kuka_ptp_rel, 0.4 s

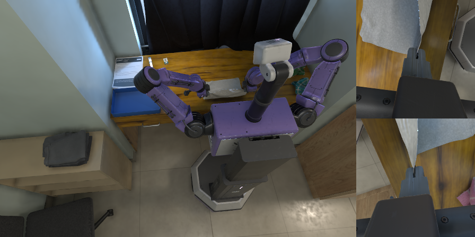R joints 140 29 42 135 -70 -62 19, 389 -128 112, 26 -7 -96, 97 -1 26, 2. L joints 150 41 20 140 -73 -22 -18, 387 124 112, 23 -42 -88, -97 0 -26, 2. Torso joints 667. Base. Camera -342 318 1179, 47 0 -88, -8 -100 -4

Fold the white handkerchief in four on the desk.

R: PTP_REL {A1 -9.73, A2 0.16, A3 3.78, A4 -20.55, A5 24.15, A6 -11.51, A7 -22.68}
R: GRIP(0.1)
L: PTP_REL {A1 -15.49, A2 3.98, A3 15.05, A4 -18.34, A5 33.81, A6 -24.07, A7 -17.33}
L: GRIP(0.0)
